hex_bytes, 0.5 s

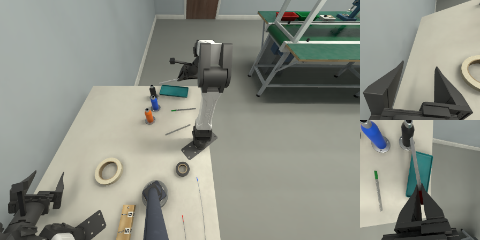R -8 507 633, -44 87 22, -20 -33 92, 7. L -470 505 108, -30 42 86, 86 51 6, 75. Camera 634, 0 83 56, 100 0 0

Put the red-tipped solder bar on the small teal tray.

66F8369798DC8CAC36FFF800800800800800800000
